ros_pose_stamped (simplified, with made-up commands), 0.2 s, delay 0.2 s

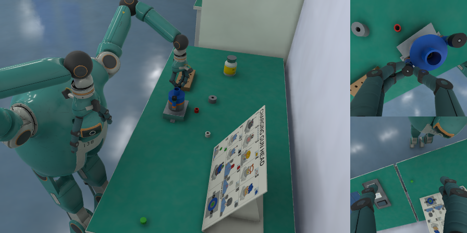R 322 -187 395, 0 0 -100, 0 100 0, 126, tips 0 -75 146, 12 74 147, -12 74 147. L 263 513 138, 0 1 -100, -36 -93 0, 13, tips 0 16 145, 12 -15 146, -12 -14 146. Base. Camera 867 -711 1067, -35 69 -64, 88 47 3
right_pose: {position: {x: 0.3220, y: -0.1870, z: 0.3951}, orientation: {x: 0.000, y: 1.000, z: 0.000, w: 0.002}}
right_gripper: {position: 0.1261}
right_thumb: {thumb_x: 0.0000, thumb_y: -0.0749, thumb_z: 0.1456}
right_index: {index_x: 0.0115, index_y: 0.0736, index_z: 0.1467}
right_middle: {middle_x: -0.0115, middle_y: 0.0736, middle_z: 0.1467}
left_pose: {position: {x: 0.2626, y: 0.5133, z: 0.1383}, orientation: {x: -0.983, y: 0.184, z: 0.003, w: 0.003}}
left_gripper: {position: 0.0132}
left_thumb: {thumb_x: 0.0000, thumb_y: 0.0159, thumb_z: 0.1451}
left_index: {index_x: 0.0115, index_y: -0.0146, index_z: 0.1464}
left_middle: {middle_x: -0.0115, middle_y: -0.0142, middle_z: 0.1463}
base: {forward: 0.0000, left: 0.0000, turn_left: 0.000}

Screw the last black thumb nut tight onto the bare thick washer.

right_pose: {position: {x: 0.3220, y: -0.1871, z: 0.3951}, orientation: {x: 0.000, y: 1.000, z: 0.000, w: 0.002}}
left_pose: {position: {x: 0.2630, y: 0.5141, z: 0.1392}, orientation: {x: -0.885, y: 0.466, z: 0.001, w: 0.001}}
left_gripper: {position: 0.0000}
left_thumb: {thumb_x: 0.0000, thumb_y: -0.0166, thumb_z: 0.1258}
left_index: {index_x: 0.0115, index_y: 0.0106, index_z: 0.1341}
left_middle: {middle_x: -0.0115, middle_y: 0.0098, middle_z: 0.1348}
